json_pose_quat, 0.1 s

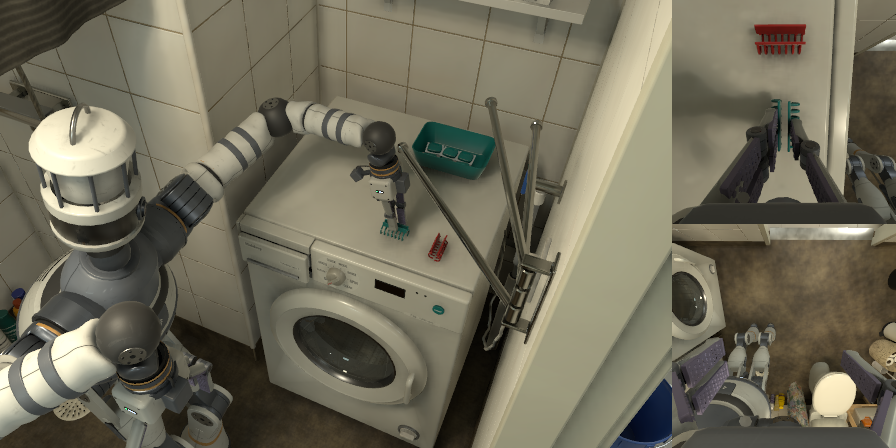R 345 -220 277, 0 0 -100, 0 -100 0, 120. L 421 466 63, 21 0 -98, 0 -100 0, 14. Camera 713 -452 1071, -30 62 -73, 91 42 -1
{"right": {"position": [0.345, -0.220, 0.277], "rotation": [0.000, -1.000, 0.000, 0.000], "gripper": 0.120}, "left": {"position": [0.421, 0.466, 0.063], "rotation": [0.001, 0.994, 0.000, 0.107], "gripper": 0.014}}

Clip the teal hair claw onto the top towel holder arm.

{"left": {"position": [0.412, 0.461, 0.086], "rotation": [0.001, 0.994, 0.000, 0.106], "gripper": 0.008}}
